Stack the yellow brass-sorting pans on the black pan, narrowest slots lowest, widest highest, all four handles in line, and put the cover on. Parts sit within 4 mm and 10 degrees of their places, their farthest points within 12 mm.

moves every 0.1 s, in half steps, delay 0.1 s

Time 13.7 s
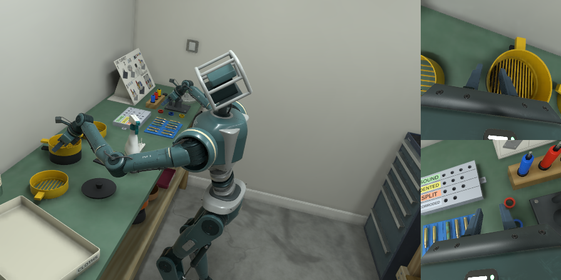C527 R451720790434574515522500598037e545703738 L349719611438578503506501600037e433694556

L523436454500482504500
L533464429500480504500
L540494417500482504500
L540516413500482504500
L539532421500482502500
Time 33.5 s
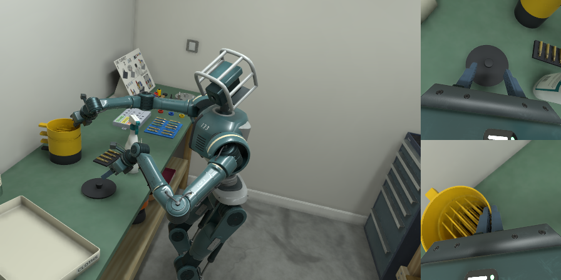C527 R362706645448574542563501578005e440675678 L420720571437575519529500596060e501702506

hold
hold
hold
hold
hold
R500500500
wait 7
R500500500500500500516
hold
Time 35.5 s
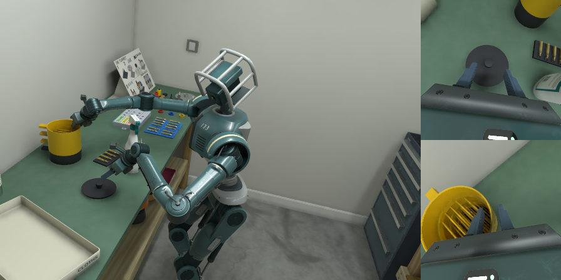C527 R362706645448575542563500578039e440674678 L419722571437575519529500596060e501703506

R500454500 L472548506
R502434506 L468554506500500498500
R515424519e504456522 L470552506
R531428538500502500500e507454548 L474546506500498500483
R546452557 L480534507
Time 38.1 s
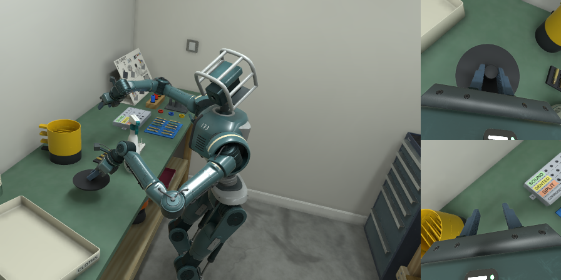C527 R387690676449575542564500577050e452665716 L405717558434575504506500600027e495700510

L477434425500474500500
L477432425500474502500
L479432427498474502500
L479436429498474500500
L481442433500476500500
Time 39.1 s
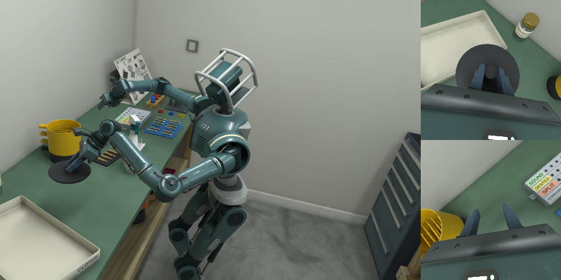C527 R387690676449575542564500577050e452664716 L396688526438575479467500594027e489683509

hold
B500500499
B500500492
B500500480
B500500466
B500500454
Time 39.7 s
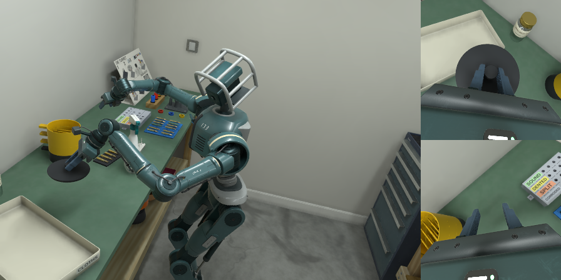C527 R389690682450574544567500575050e458664721 L392689532437575481471500596027e483683512

B500500444
B500500435
B501500429
B501500425
B500500424
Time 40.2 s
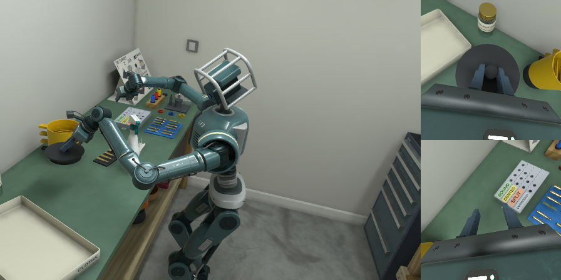C527 R407690716462575555582500557050e484664739 L375689569434575496494500600027e458683530

L500500500500500502500 B500500425
L502498500 B500500430
B500499436
B500499443
B500500453
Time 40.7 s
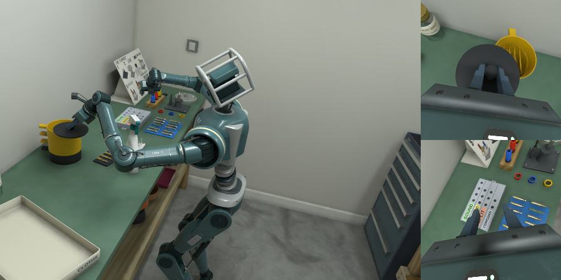C527 R437690748477575563594500534050e516665750 L368689615435575513520500598027e438683554

B500500466
R500498498500500500500 B500500479
hold
hold
hold
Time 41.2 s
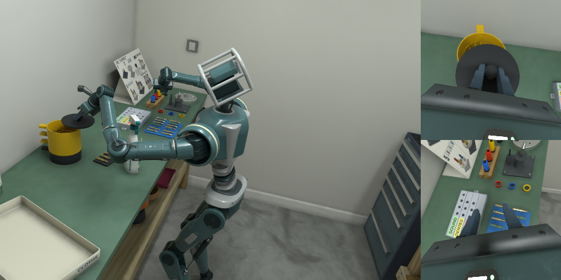C527 R449690757483575564597500526050e525665751 L368689631437575519529500596027e434683562

hold
hold
hold
hold
hold
L478502500
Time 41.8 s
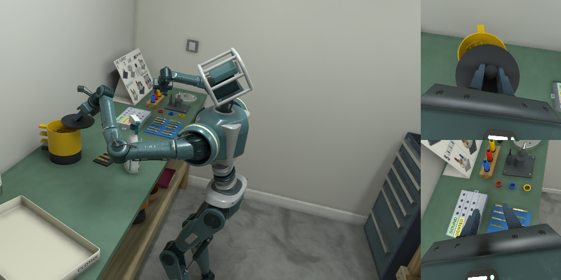C527 R448690757483575564597500526050e525664751 L368689630437575519529500596027e434683562

L454504497
L440506496500500498500
L438510496
L450514498
L466518498
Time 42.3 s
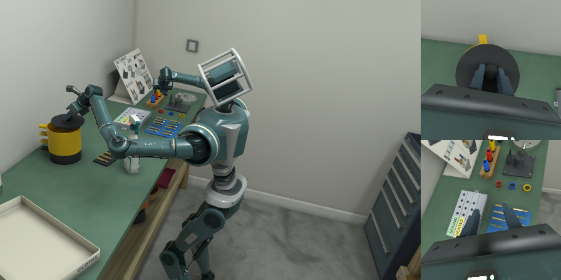C527 R448690757483575564597500526050e525664751 L354691630438576519529499596027e433681567

L482518499
L494518500
L500516500
L500518500
L500516498
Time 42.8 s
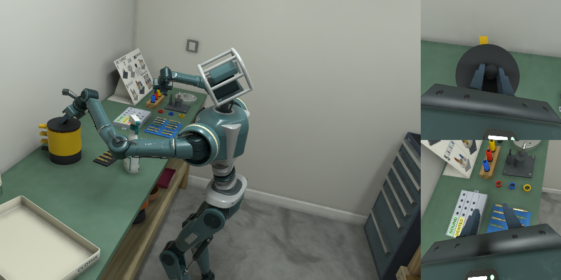C527 R448690757483575564597500526050e525664751 L352696630437575519529500596027e433683568

L500512498
L500506500
hold
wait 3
L500502502500500500516
hold
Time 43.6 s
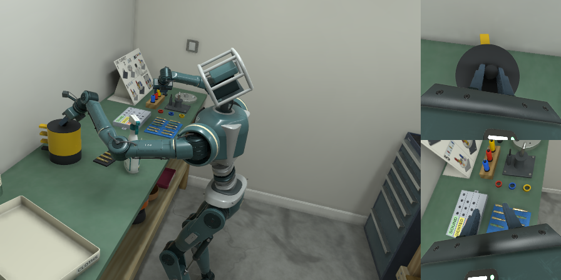C527 R448690757483575564597500526050e525664751 L352698629437576519529500596027e433683567

L500500500
hold
L500494498500500500507
L500482500
L500464500
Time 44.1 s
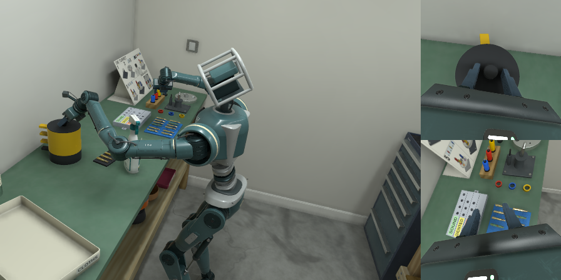C527 R448690757483575564597500526050e525664751 L352697629437576519529500596050e433683568

L500442500
L516430495
L543430489
L565440479
L578452474
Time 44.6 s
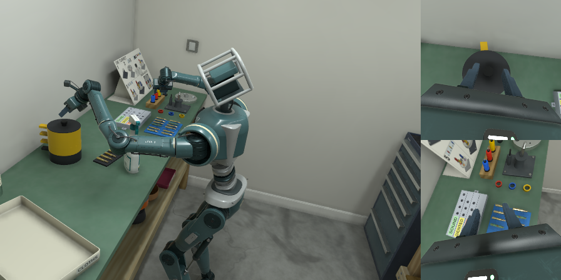C527 R448690757483575564597500526050e525664751 L358681628437575519529500596050e433676565

L586460474
L588468474
L588472474
L586472472
L575478477e509476459
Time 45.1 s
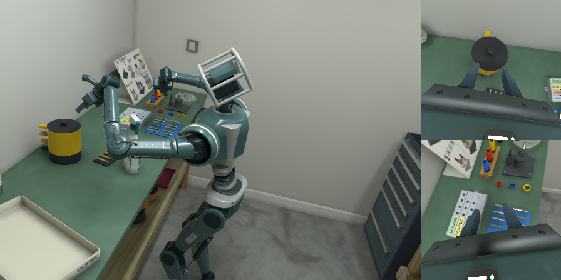C527 R448690757483575564597500526050e525664751 L380671621437575519529500596050e435675554

L553486484e511468463
L530494492e508478473
hold
L502500500500500498500
hold
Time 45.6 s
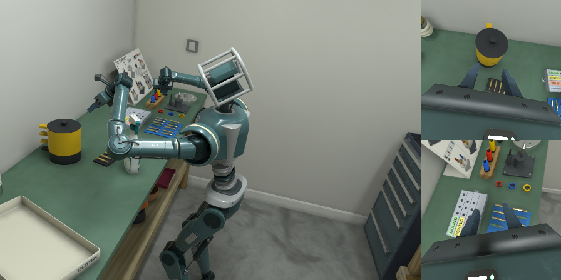C527 R448690757483575564597500526050e525664751 L390668618437575519529500596050e436671548

hold
hold
hold
hold
hold
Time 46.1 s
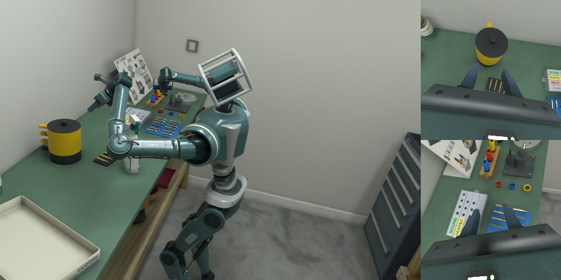C527 R448690757483575564597500526050e525664751 L390668618437576519529500596050e436671548

hold
hold
hold
hold
hold
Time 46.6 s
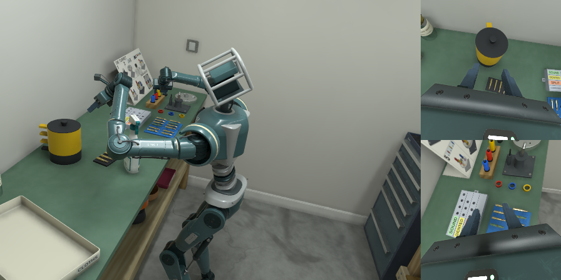C527 R448690757483575564597500526050e525664751 L390668618437576519529500596050e436671548

done
